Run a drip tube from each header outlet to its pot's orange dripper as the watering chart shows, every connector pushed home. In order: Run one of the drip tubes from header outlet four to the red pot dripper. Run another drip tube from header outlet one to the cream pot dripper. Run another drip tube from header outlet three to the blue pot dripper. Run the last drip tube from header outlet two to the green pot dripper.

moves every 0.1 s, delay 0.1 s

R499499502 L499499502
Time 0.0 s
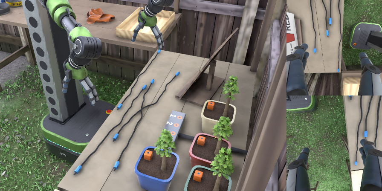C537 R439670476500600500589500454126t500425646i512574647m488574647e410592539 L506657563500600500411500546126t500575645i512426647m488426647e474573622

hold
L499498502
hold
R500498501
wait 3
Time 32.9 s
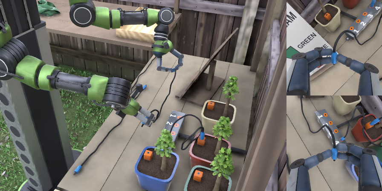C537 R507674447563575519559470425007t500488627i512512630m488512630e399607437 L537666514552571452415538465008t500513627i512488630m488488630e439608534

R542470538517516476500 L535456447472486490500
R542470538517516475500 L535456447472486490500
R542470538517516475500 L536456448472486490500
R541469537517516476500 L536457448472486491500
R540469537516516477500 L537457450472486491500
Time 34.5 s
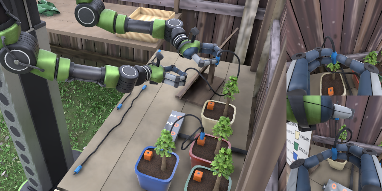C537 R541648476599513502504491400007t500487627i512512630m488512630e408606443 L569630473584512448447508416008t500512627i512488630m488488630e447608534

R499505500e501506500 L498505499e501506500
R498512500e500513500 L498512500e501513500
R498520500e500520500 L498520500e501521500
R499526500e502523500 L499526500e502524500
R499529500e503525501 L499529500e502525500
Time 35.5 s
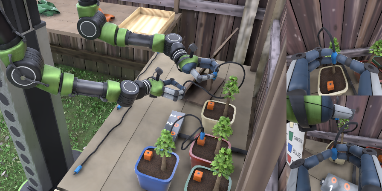C537 R541666476599513502504491400007t500487627i512512630m488512630e409623443 L569648473584512448447508416008t500512627i512488630m488488630e447625534

R499522500e500525500 L499522500e501525500
R499524499e500525500 L499523500e501525500
R499524499e500525500 L499524499e501525500
R499524500e500525500 L499524499e501525500
R499523500e500525500 L499523499e501525500
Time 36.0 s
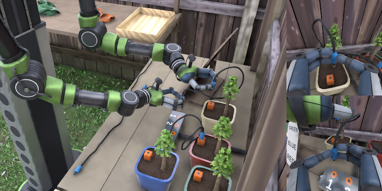C537 R541676476599513502504491400007t500487627i512512630m488512630e409632443 L569657473584512448447508416008t500512627i512488630m488488630e447634534

R498522500e499525500 L498522500e500525500
R498519500e498525500 L498518500e500525500
R499512500e498519500 L498512500e500519500
R499505500 L499505500
hold
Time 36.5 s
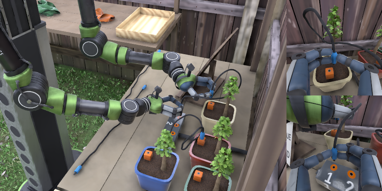C537 R541685476599513502504491400007t500487627i512512630m488512630e408643443 L568667473584512448447508416008t500512627i512488630m488488630e447646534

hold
R498504500500501498500 L503504505501500500500
R498507501499501497500t500509495i500492496m500491495 L507508509502500500500t500486492i500511494m500512493
Rt500510494 L507507508t500486491i500512494m500513493
Rm500490495
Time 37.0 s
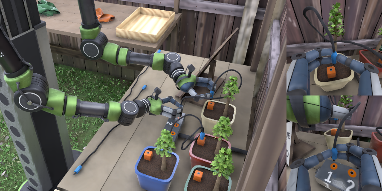C537 R541687476599512502503491400007t500488627i512512630m488512630e408643443 L570668475584512448447509416007t500512627i512488630m488488630e448646533

R499501500 L500502501501500500500t500486491i500512493
R499503500 L499503500
R499507500 L499507500
R499510500 L499509500
R499510500 L499510500
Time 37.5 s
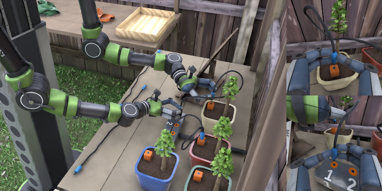C537 R541689477599511501503490401007t500488627i512512630m488512630e410643444 L571671476584513448446510416007t500512627i512488630m488488630e450646533

R499509500 L499509500
R499508500 L498508500
R499508499 L498508500
R499508499 L498508500
R499509499 L499510500
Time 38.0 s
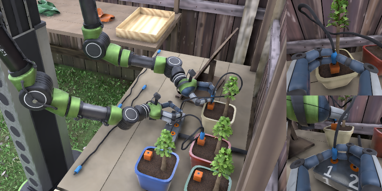C537 R541693477599510502503490401007t500488627i512512630m488512630e413642444 L571675476584513448447510416007t500512627i512488630m488488630e450645533

R499511500t500511493i500490495m500489494 L499512500
R499511500t500513492i500489494m500488493 L499512499
R499512500t500514491i500488493m500487492 L499512500
R499512499 L500512500
R499509499
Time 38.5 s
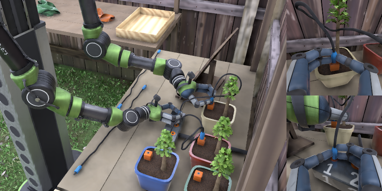C537 R541695477599510502503490401007t500488627i512512630m488512630e415641445 L571677476584512448447510416007t500512627i512488630m488488630e451645533

hold
R498505499 L499506500
R498502499 L499504500
R499501499 L499503500
hold
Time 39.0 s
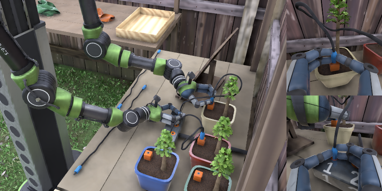C537 R541695477599510502503490401006t500489627i512512630m488512630e415641445 L571677476584513448447510416007t500512627i512488630m488488630e451645533

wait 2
L499503500
R499500499t500513492m500487493 L499502500
Rt500508495i500492496m500491495 Lt500491495i500508496m500508495
Rt500499500i500500499m500500498 Lt500501500i500500499m500500499
Rt500492503i500506501m500506500 Lt500508502i500494500m500494500
Rt500492503i500507501m500507500 Lt500509502i500493500m500493500
Rt500492503i500507501m500507501 Lt500508502i500494500m500493500
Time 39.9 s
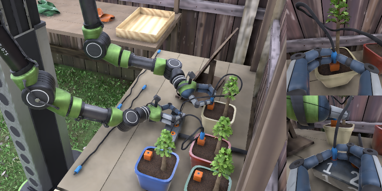C537 R541696477599511501503490401013t500484628i512515630m488515630e414642445 L571677476584513448447510416013t500516628i512485630m488486630e451645533

Rt500496501i500504500 Lt500504501m500493501
Rt500499500i500501500 Lt500501501i500499501m500493502
R497499501m500501500 L498501501t500499500
R492498500m500499500 L494499504t500499500i500501500m500498501
R485497500t500499500i500502500m500501500 L487497507t500501500i500499500
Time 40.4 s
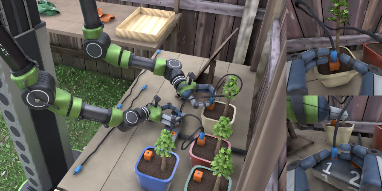C537 R541696477599511501503490401024t500479630i512519631m488520631e413642444 L571678476584513448447510416025t500521629i512480631m488478631e450645533

R477496499i500502500 L480494511
R474493499 L477493512m500501500
R477493499 L480492511
R483492499 L486493508
L492495504
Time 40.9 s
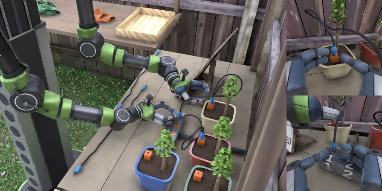C537 R533694477599511501503490401026t500478630i512521631m488521631e404644443 L564676480584513448446510416026t500522630i512479631m488479631e443646534

hold
R498499500
hold
hold
hold
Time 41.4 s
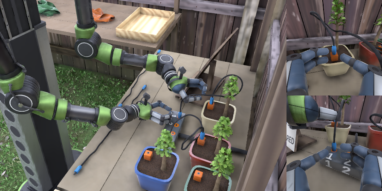C537 R530693476599511501503490401026t500478630i512521631m488521631e400645442 L562675481584513448446510416026t500522630i512479631m488479631e441646535

Lt500501500
L499499500
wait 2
R499498500 L498497500
R499493500e501494500 L498492500e500494500
R499486500e501486500 L498486500e500487500
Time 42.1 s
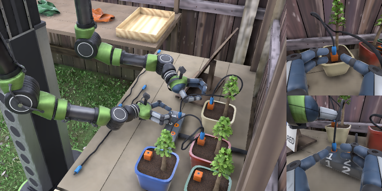C537 R530692476599511501503490401026t500478630i512521631m488521631e400644442 L562674481584513448446510416026t500523630i512479631m488479631e440645535

R499478500e501479500 L499478500e501479500
R499472500e500476500 L499473500t500499500e500476500
R499468500e498475499 L499468500e500475500
R499470500e498475499 L499470500e500475500
R499473500e500475500 L499472500e500475500
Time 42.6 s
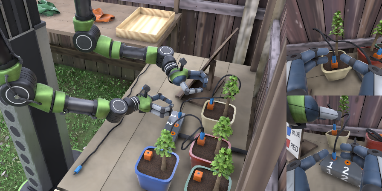C537 R531682477599511501503490401026t500478630i512521631m488521631e400637442 L562663481584513448446510416026t500522630i512479631m488479631e440637535

R498475500e500475500 L499474500e501475500
R499474500e500475500 L499474500e501475500
R499474500e500475500 L499474500e501475500
R499474500e501475500 L498474500e501475500
R499475499e501474500 L498475500e501475500
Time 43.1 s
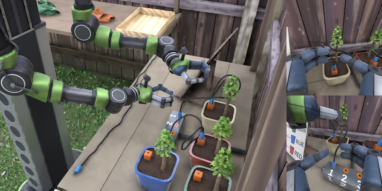C537 R531670477599511501503490401026t500478630i512521631m488521631e400625442 L562652481584513448446510416026t500522630i512479631m488479631e440626535

R499475499e501474500 L498475500e501475500
R499475500e501475500 L499475500e501475500
R499474500e500475500 L499474500e501475500
R498476500e501475500 L499476500e501475500
R498480500e504474501 L499480500e502475500
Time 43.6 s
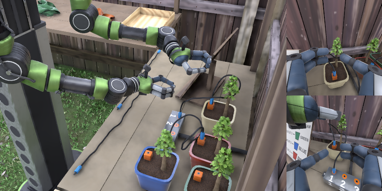C537 R531659476599511501503490401026t500478630i512521631m488521631e400614442 L562641481584513448446510416026t500522630i512479631m488479631e440615535

R498488500e504481501 L499487500e502482500
R499494500
hold
hold
R492499498499498502500 L493499504503502501500
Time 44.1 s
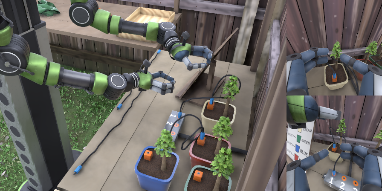C537 R530655476599511502503490401026t500478630i512521631m488521631e401607442 L562637481584513448446510416026t500522630i512479631m488479631e441608535

R483500494497496505500 L486500509508505502500
R466502486493493510500 L474504519516509503500
R451505478489491515500 L464508527522512504500
R439510468486490519500 L457515535526514505500
R434513462485490520500 L454521539528515506500
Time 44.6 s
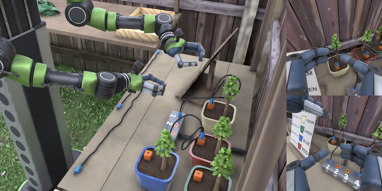C537 R518657472597524509514482403026t500478630i512521631m488521631e389608440 L553640488577527442437523426026t500522630i512479631m488479631e436608534

R434516457485489521500 L454527541528515507500
R435518456485489521500 L454531541528515507500
R437520455484489521500 L456534541527514507500
R437521455484490521500 L457536541526514508500
R438522455485490522500 L458538540526514508500
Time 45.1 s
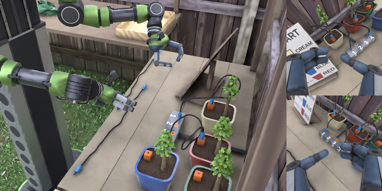C537 R489665453582555515538468413026t500478630i512521631m488521631e369606442 L532653506560557445420542456026t500522630i512479631m488479631e428607532

R439524454485490523500 L458540540527514509500
R441526454484489524500 L458542539527515509500
R443529455484489524500 L460543538528515510500
R446530457484488525500 L462545536528516510500
R450532459484488527500 L465546534529517511500
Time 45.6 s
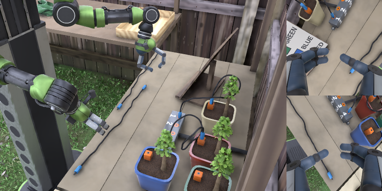C537 R462677432556582510562467429026t500478630i512521631m488521631e365605449 L514672524540583462409541492026t500522630i512479631m488479631e424606530

R457532464483488527500 L470545530529517511500
R464533469484488528500 L475543525528517511500
R473533477485487527500 L481539519527517511500
R481531483486488526500 L486535514526517511500
R490524491489490521500 L492526509521514509500
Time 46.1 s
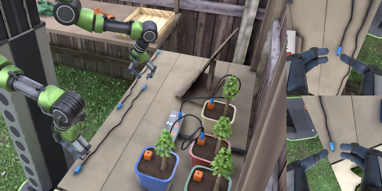C537 R444692417518598495584482449026t500478630i512521631m488521631e373607446 L502691536519598492407520530026t500522630i512479631m488479631e425606533

R496515496492493515500 L497517505514510507500
R499508499496496508500 L499508502508505504500
hold
hold
hold
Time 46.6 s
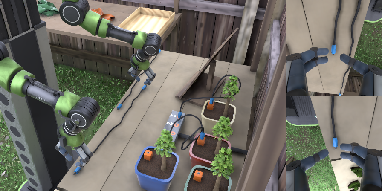C537 R442698415501599486590493457026t500478630i512521631m488521631e382608441 L500698539511599508410507543026t500522630i512479631m488479631e431607536

hold
hold
hold
L500500500
R500500500 L500501500
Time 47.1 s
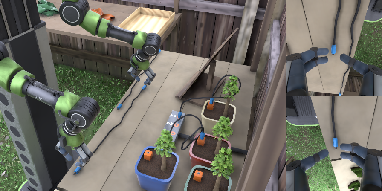C537 R442698415502599487590493457026t500478630i512521631m488521631e382608441 L500698539511599508410507543026t500522630i512479631m488479631e431607536

hold
hold
hold
R502507501500500502500 L501507501500500501500
R504515501501500504500 L503515502501500503500
R505520501502499505500 L504521503502500505500
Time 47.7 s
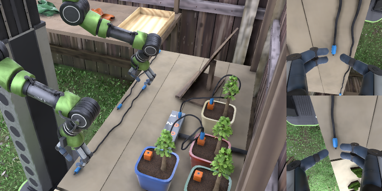C537 R443699415500599487590494457026t500478630i512521631m488521631e385608440 L501699539511599508410506543026t500522630i512479631m488479631e434608535

R505520500502499505500 L504522502503500505500
R503517500 L502518501
R501514500501500502500 L500514500
R498510501 L499509500
R498506500500500500500 L498506500
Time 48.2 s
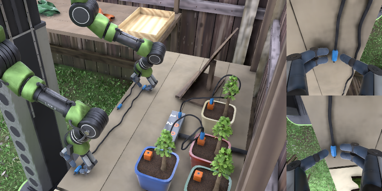C537 R444707415495599489591500458026t500478630i512521631m488521631e392608438 L502707539505599511410500543026t500522630i512479631m488479631e441608535

R498503500
L499502500
L499502500
Rt500504500i500496500m500496500 Lt500496501i500504500m500505500
Ri500495500m500495500 Li500505500
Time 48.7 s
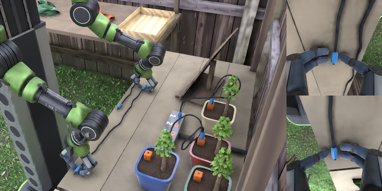C537 R444708415495599489591500458026t500478629i512521630m488521631e393608437 L502708539505599511410500543025t500521629i512479630m488479631e442608534

Rt500505500m500495500 Lm500505499
Rt500504501i500495501m500495500 Lt500495500i500505500m500505499
R500501500t500504501i500495501m500495500 Li500505500m500505500
Rt500504501m500495500 Lt500496500i500505500m500505500
Rt500505500i500495500m500495500 Lt500496500i500505500m500505500
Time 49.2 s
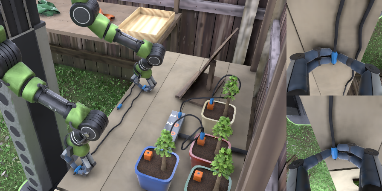C537 R444708415495599489591500458011t500485629i512514631m488514631e393608437 L502709539505599511410500543011t500515629i512487630m488487631e442608534

Rt500499500i500497500m500500499 Lt500501501i500500501m500501500
Rt500505497i500496498m500496497 Lt500496498i500502499m500503498
Rt500509494i500493496m500492495 Lt500491494i500506496m500507495
Rt500514491i500491494m500489494 Lt500487492i500509495m500510494
Ri500491495m500490495
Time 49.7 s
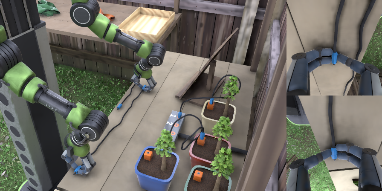C537 R444709415495599489591500458008t500487628i512512630m488512630e393608437 L502709539506599511410500543008t500513627i512489629m488488630e442608534

Rt500512493
Rt500510494i500492496m500491495
Rt500509495i500493497m500492496
Rt500508496i500494497m500493497
R499499501 L499499500499499500500
R501494500502502497500t500509495i500493497m500492496 L500495498496497499500
R504486500504504493500t500508496m500493497 L501488494493495498500
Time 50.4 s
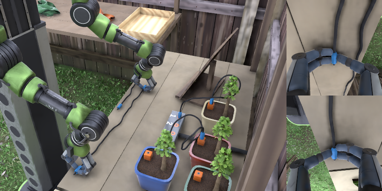C537 R444709415495599489591500458008t500487628i512512630m488512630e393608437 L502709539506599510409501542007t500513627i512488630m488488630e442608534

R509474499507508487500i500494497 L504478487486491495500
R514465498509511482500 L506470479480487493500
R519460498511513478500m500493496 L509466471476484492500
R523460498513514477500t500509495i500492496m500492496 L511467465474483492500
R527462497513515476500t500510494m500491495 L513471460473482491500
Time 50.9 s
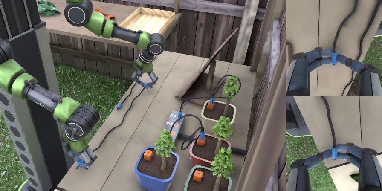C537 R450697415514599499584488446008t500487628i512512630m488512631e384608441 L505699532513599490405515527007t500513627i512488630m488488630e435608534

R531465497513515476500t500511493i500490495m500490494 L515475457473482491500
R533467497513515476500 L515479453473482491500
R535469497513514476500t500511493 L516481450473482491500
R536471498513515476500m500490495 L516483448472482491500
R537472498513515476500 L517484446472482490500
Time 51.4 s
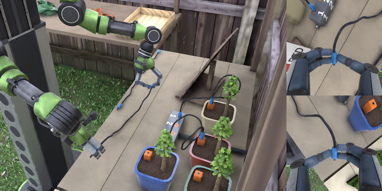C537 R466680414553584512559474424007t500488627i512512630m488512630e380608445 L512687509535583456406532487007t500513627i512488630m488488630e428607534

R538473498513515475500 L518486444472482490500
R540474498513515475500 L517487442472482490500
R541474498513515475500 L517488442472482491500
R541474498513515475500 L517488441472482491500
R541474499513515475500 L518487441472482491500
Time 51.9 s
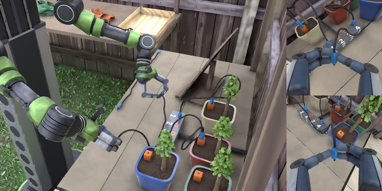C537 R483669413579560511532473409007t500488627i512512630m488512630e381608445 L521681485557557441418532452007t500513627i512488630m488488630e426607536

R540474499514515475500 L518486442473483491500
R539474499513515475500 L517486445474483491500
R536474499512514476500 L516486449475484492500
R529478500510512481500 L512489460480487494500
R520484500508509486500 L508492471486490496500
